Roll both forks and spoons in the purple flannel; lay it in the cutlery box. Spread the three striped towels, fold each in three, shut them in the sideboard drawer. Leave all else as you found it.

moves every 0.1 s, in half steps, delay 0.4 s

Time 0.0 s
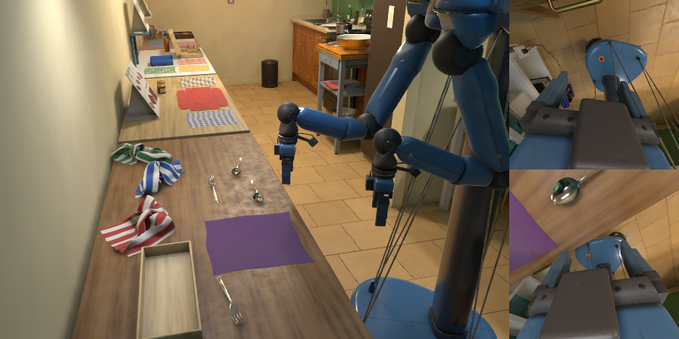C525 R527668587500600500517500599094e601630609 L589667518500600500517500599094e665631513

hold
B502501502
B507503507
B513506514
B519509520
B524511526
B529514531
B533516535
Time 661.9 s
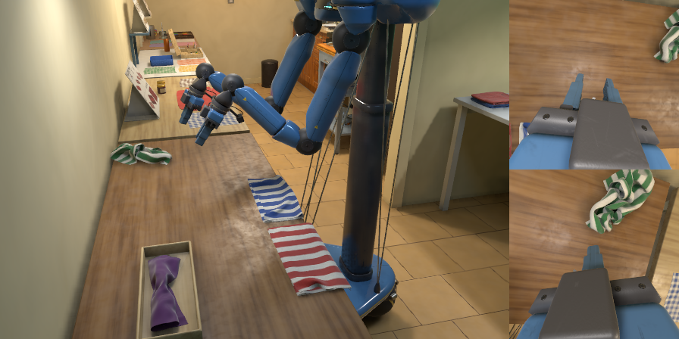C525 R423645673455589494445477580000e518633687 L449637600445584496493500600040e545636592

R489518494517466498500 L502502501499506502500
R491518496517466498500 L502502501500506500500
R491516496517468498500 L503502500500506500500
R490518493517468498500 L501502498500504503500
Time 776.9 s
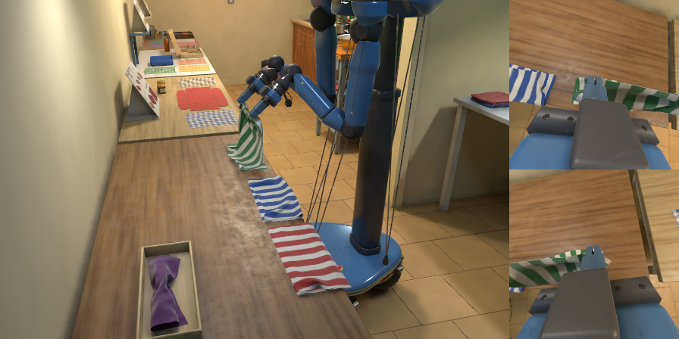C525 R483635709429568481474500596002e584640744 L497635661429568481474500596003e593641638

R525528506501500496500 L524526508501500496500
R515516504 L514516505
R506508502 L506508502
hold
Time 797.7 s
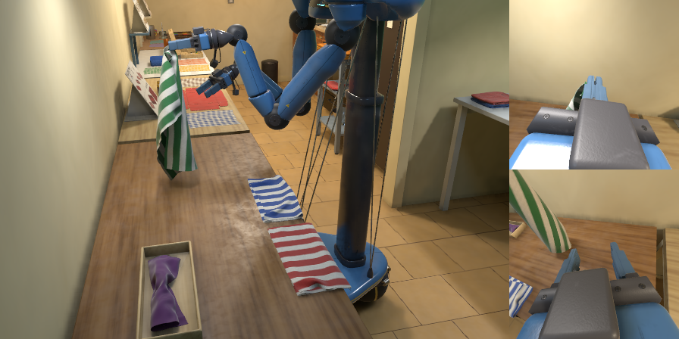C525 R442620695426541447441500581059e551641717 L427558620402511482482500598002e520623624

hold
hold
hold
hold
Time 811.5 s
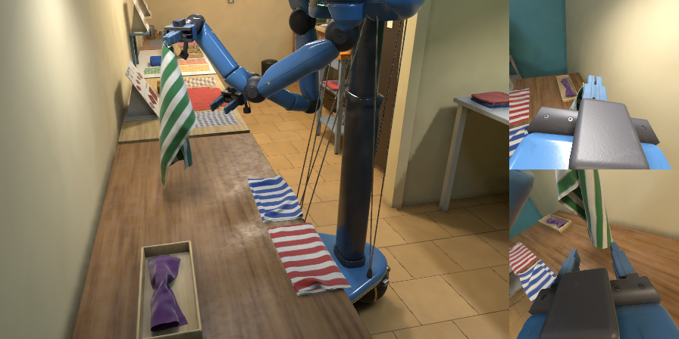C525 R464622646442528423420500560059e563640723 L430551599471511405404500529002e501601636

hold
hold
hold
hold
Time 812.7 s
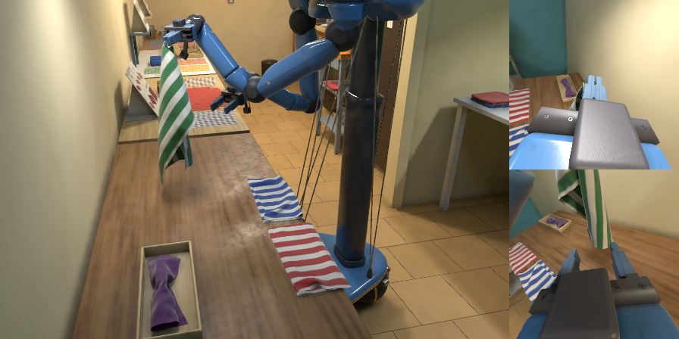C525 R464622646442528423420500560059e563640723 L430551599471511405404500529002e501601636

hold
hold
hold
hold
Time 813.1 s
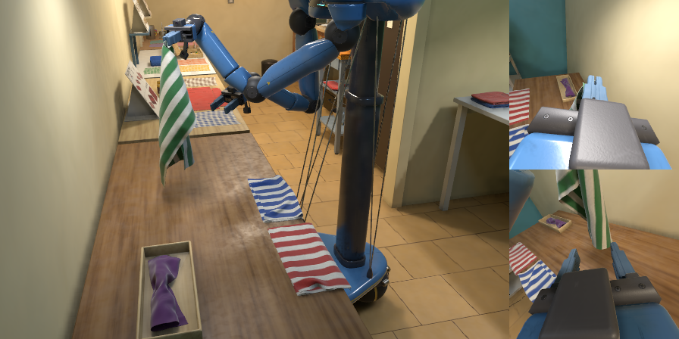C525 R464622646442528423420500560059e563640723 L430551599471511405404500529002e501601636

hold
hold
hold
hold
hold
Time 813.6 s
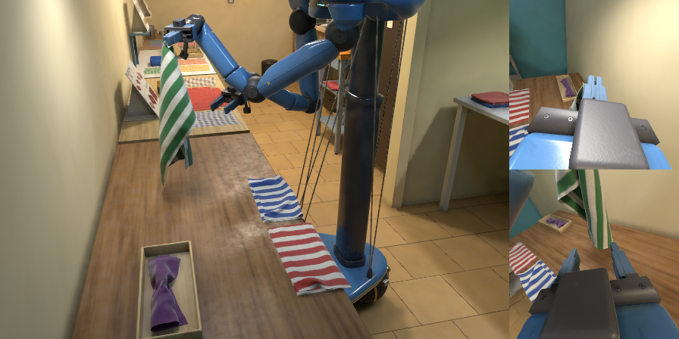C525 R464622646442528423420500560059e563640723 L430551599471511405404500529002e501601636

hold
hold
hold
R495496486497494500500
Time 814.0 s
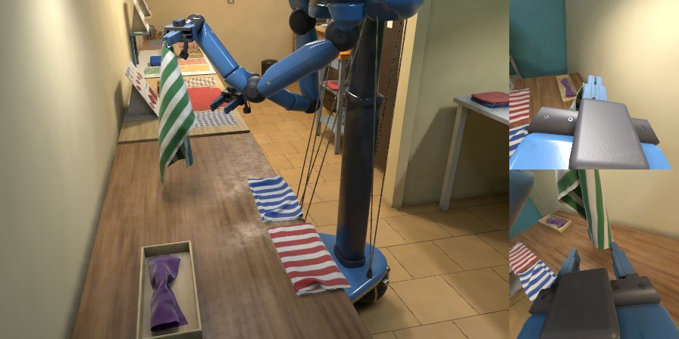C525 R464622646442528423420500560059e563640723 L430551599471511405404500529002e501601636

R490494467496488502500
R482490447496480502500
R477488430496472502500
R476484422493470502500
R477484420493470502500
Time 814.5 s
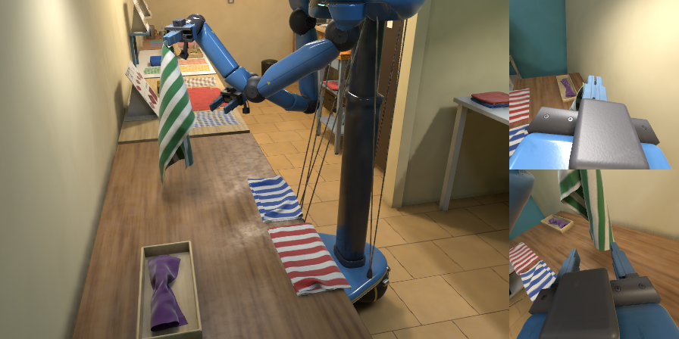C525 R463622644445527421418500557059e561640722 L430551599471511405404500529002e501601636

R478484423493468502500
R479484429495470504500
R484488445495478504500
R490492463496486502500
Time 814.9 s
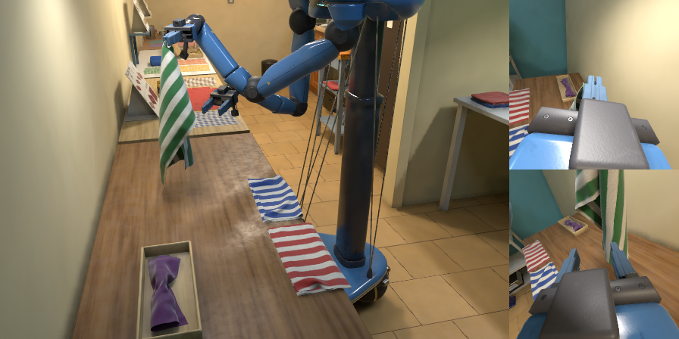C525 R458619628462522410408501540059e547641715 L430551598471511405404500529002e501601636

R496496482500492500500
R500498497500498500500
hold
R502500501500500500500
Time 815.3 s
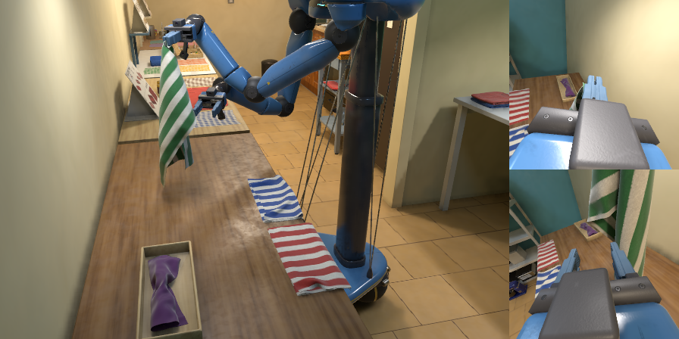C525 R453616614479517404402500521059e531638706 L430551598471511405404500529002e501601636

R501500498500500500530
R501500496
R504500491
R508498483
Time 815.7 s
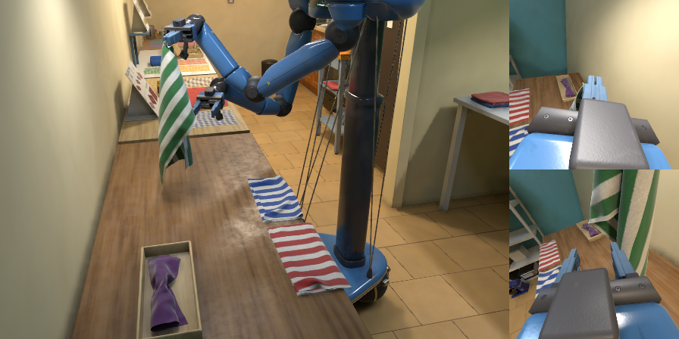C525 R453616613481517403402500519059e529637705 L430551599471511405404500529002e501601636

R510498477
R510498470
R509498464
R503498462
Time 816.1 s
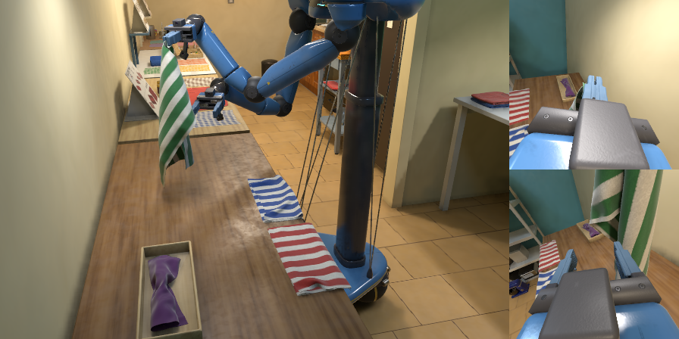C525 R454616610481517403402500519085e528637704 L430551599471511405404500529002e501601636

R497500460
R493500462
R489498464
R486498472
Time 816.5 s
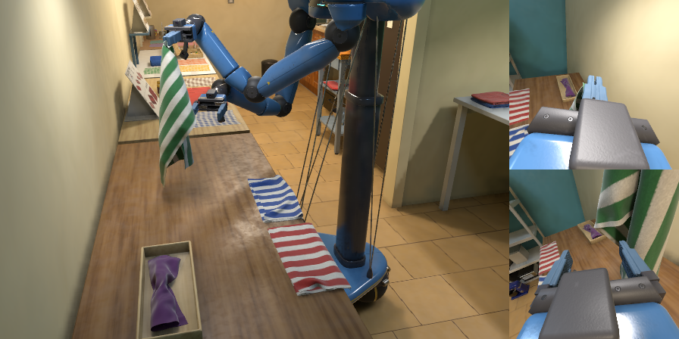C525 R455616604481517403402500519089e528636702 L430551599471511405404500529002e501601636

R484500478
R480500483
R476498485
R473498490
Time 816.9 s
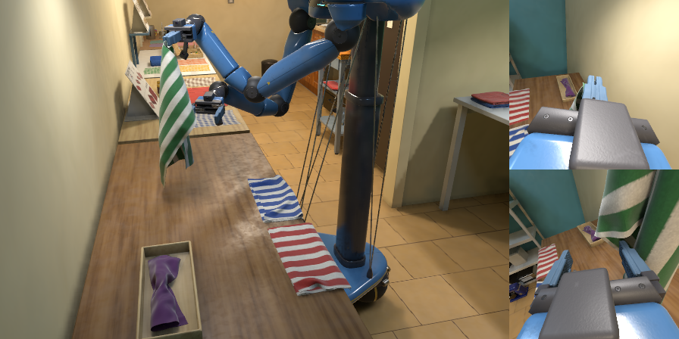C525 R453616595481517403402500519089e524634697 L430551598471511405404500529002e501601636

R475498494
R478500496
R480498497
R486498499
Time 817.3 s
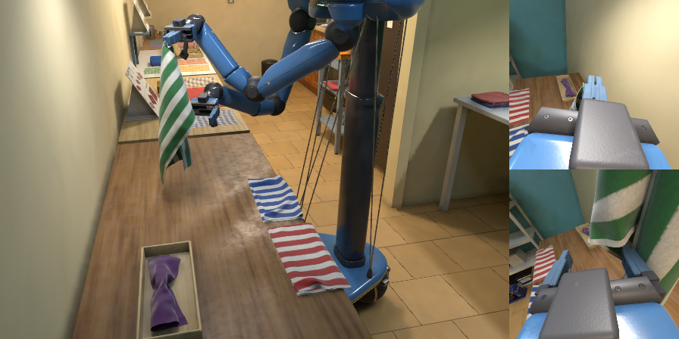C525 R447616592482517403402500519089e519632693 L430551599471511405404500529002e501601636

R492500501
R497498500
hold
hold
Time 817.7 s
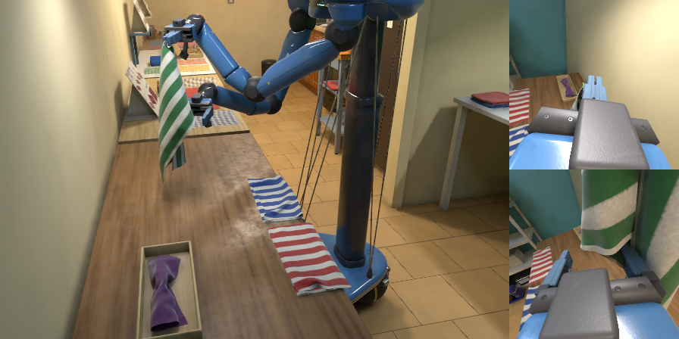C525 R443616591481517403402500519089e516630692 L430551598471511405404500529002e501601636

R500500500
hold
hold
hold
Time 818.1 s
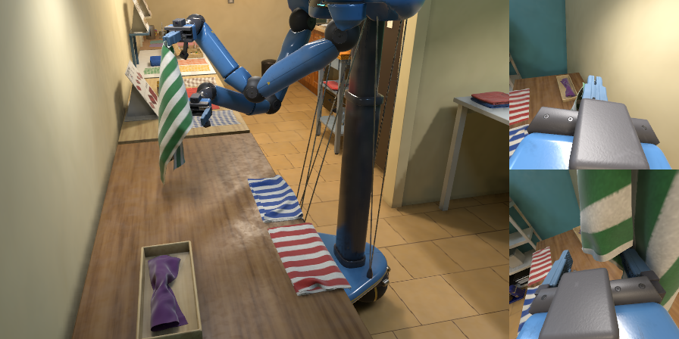C525 R443616591481517403402500519089e516630692 L430551599471511405404500529002e501601636

hold
hold
hold
hold
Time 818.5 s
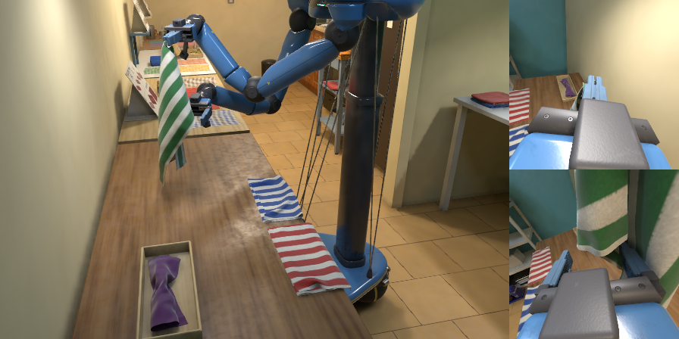C525 R442616591481517403402500519089e516630692 L430551598471511405404500529002e501601636

hold
hold
hold
hold
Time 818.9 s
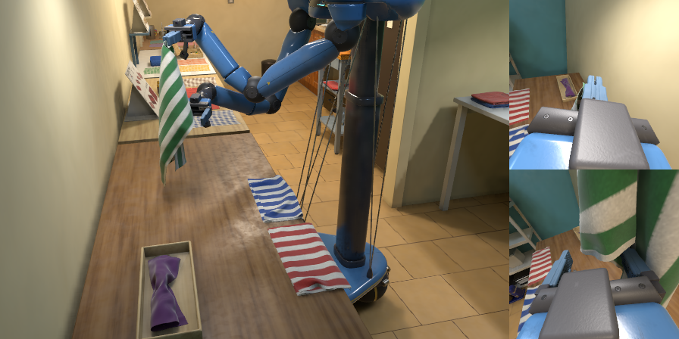C525 R443616591481517403402500519089e516630692 L430551598471511405404500529002e501601636

hold
hold
hold
hold
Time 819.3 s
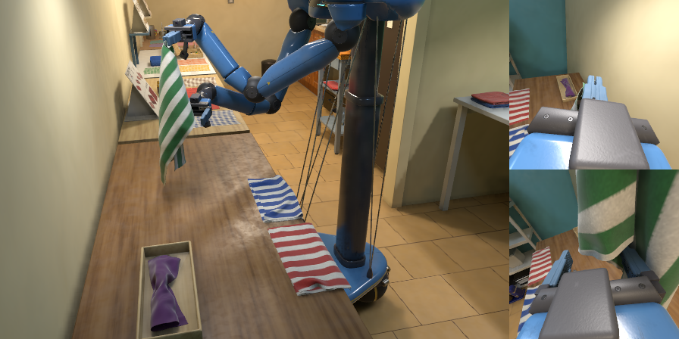C525 R442616591481517403402500519089e516630692 L430551599471511405404500529002e501601636

hold
hold
hold
hold
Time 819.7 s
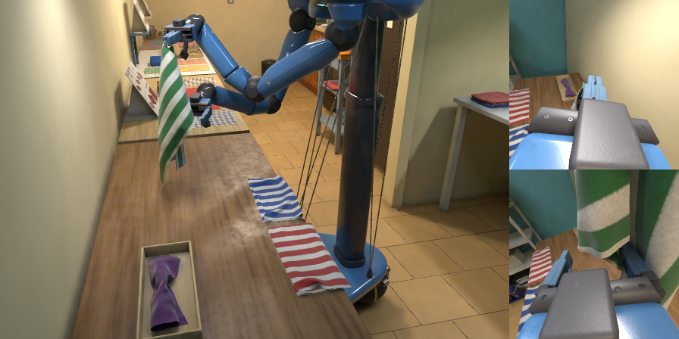C525 R443616591481517403402500519089e516630692 L430551598471511405404500529002e501601636

hold
hold
hold
hold
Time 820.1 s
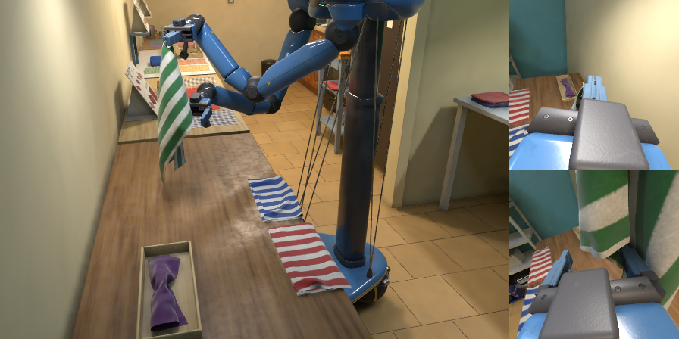C525 R443616591481517403402500519089e516630692 L430551598471511405404500529002e501601636

hold
hold
hold
hold
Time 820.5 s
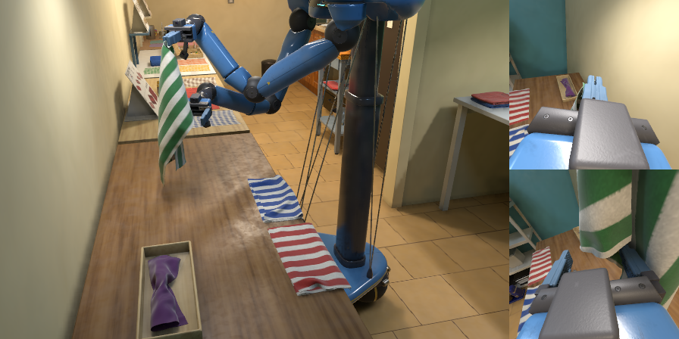C525 R443616591481517403402500519089e516630692 L430551598471511405404500529002e501601636

hold
hold
hold
hold
